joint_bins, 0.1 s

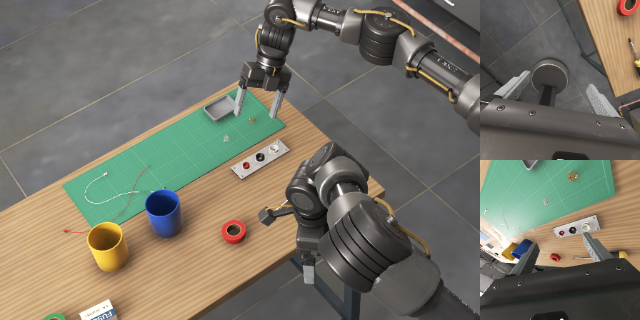R joints 94 46 -88 39 -83 24 -33, 652 -481 120, 25 42 -87, -82 -38 -42, 85. L joints 133 -7 -118 97 -50 38 -163, 456 -35 210, 0 0 -100, 0 -100 0, 110. Torso joints 697. Camera 335 787 1479, 18 -62 -76, -98 -18 -9

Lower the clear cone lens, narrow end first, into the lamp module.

132 120 100 124 140 148 122 197 128 128 128 128 128 128 128 255 128
